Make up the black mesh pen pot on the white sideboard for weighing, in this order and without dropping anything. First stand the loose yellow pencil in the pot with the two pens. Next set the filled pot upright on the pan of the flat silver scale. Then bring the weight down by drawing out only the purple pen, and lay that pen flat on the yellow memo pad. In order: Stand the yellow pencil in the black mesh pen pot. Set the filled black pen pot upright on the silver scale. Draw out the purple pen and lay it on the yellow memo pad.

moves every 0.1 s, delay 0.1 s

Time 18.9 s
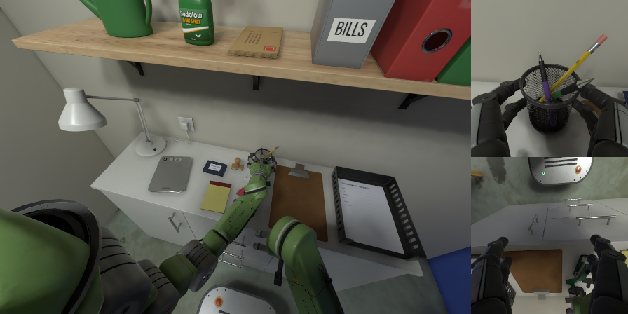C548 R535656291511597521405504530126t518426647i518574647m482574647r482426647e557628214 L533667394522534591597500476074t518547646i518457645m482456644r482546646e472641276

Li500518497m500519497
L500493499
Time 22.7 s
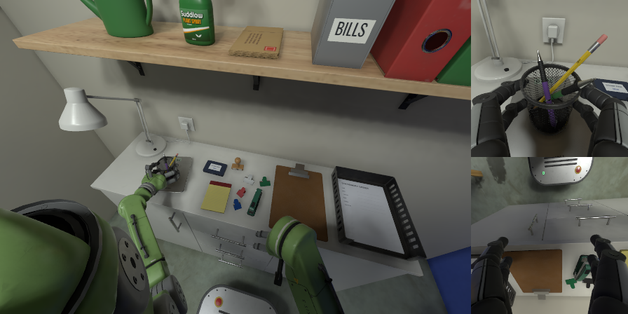C548 R535656291511597521405504530126t518426647i518574647m482574647r482426647e558628215 L421662377514534593599500485073t519546646i518457645m482457644r482546646e455644255

Lt500502500i500499502m500498502r500502501
Lt500502500i500498501m500498502r500502500
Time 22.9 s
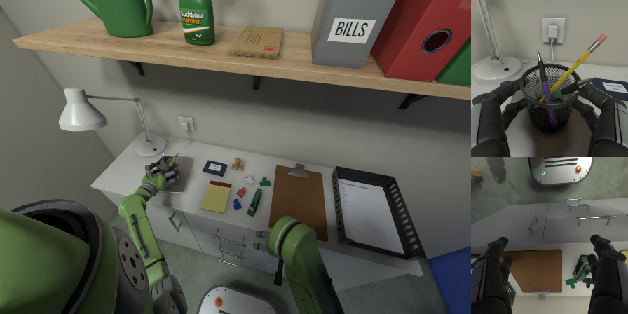C548 R535655291511597521405504530126t518426647i518574647m482574647r482426647e558628215 L421663377514534593599500485076t519547646i518455646m482455645r482547646e455644255

Lt500506500i500494501m500494501r500505500
Lt500510500i500489500m500490500r500509500
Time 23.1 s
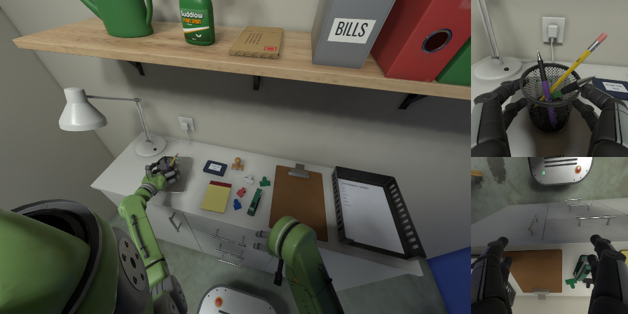C548 R535655291511597521405504530126t518426647i518574647m482574647r482426647e558628214 L421663377514534593599500485078t519548646i518454647m482454646r482549647e455644255

Lt500509500i500489500m500489500r500509500
hold
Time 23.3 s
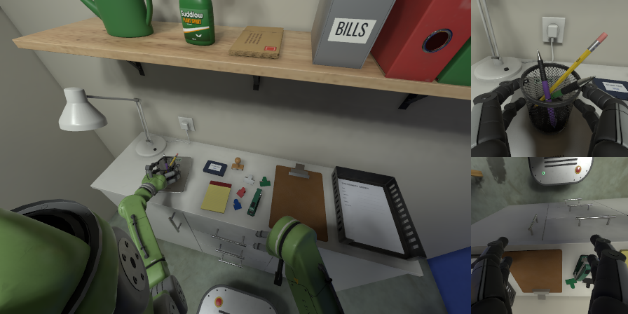C548 R535655291511597521405504530126t518426647i518574647m482574647r482426647e558628214 L421663377514534593599500485091t519555647i518448647m482448647r482554647e455644255

L500499499
Li500498500
